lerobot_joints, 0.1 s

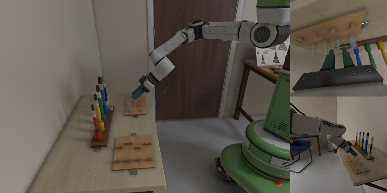R joints 86 89 -107 104 -141 50 -108, 814 -343 76, 63 -36 -69, 50 87 0, 27. Torso joints 388. Camera 1158 489 526, -39 -80 -46, -89 46 -4
{"j1.pos": 86.2, "j2.pos": 88.9, "j3.pos": -106.9, "j4.pos": 104.2, "j5.pos": -141.2, "j6.pos": 49.5, "j7.pos": -108.3, "grip.pos": 29, "t1.pos": 387.7}

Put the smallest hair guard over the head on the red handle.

{"j1.pos": 85.5, "j2.pos": 88.3, "j3.pos": -107.1, "j4.pos": 102.8, "j5.pos": -141.3, "j6.pos": 49.0, "j7.pos": -108.4, "grip.pos": 29, "t1.pos": 387.6}
